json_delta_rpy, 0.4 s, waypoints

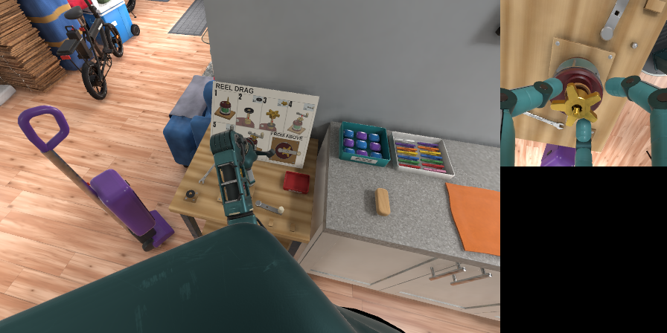R 218 485 141, 0 0 -100, -80 -60 0, 54, tips 0 -34 152, 31 18 152, -31 18 153. Base. Head 66 54. Camera 60 67 807, 24 54 -81, 91 -41 0

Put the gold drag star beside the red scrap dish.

{"arm": {"position": {"x": -3.2, "y": 2.0, "z": -0.3}, "rotation": {"roll": 0.0, "pitch": 0.0, "yaw": 0.8}, "grip": 0.35, "thumb": {"thumb_x": 0.0, "thumb_y": 0.2, "thumb_z": -0.1}, "index": {"index_x": -0.8, "index_y": -0.2, "index_z": 0.1}, "middle": {"middle_x": 1.9, "middle_y": -0.5, "middle_z": -0.3}}}
